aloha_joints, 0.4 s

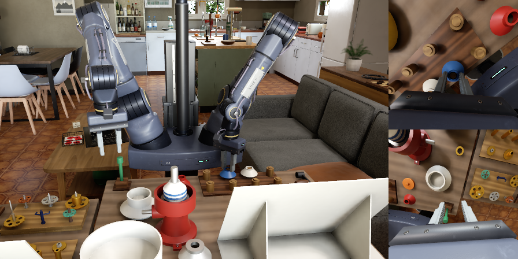R joints 0 6 0 115 -23 62 -4, 362 -260 203, 0 0 -100, 27 -96 0, 40. L joints 1 27 22 147 -64 32 34, 238 144 55, 0 0 -100, -73 -68 0, 28. Torso joints 468. Base. Camera 1280 -121 614, -93 12 -36, 13 99 0
[0.019, 0.463, 0.382, 2.562, -1.112, 0.562, 0.586, 0.25, -0.002, 0.098, 0.006, 2.007, -0.400, 1.077, -0.066, 0.37, 0.468, 0.000, 0.000, 0.000]

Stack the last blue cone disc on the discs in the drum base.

[0.075, 0.334, 0.501, 2.536, -0.862, 0.652, 0.372, 0.22, -0.002, 0.098, 0.006, 2.008, -0.400, 1.077, -0.066, 0.37, 0.468, 0.000, 0.000, 0.000]
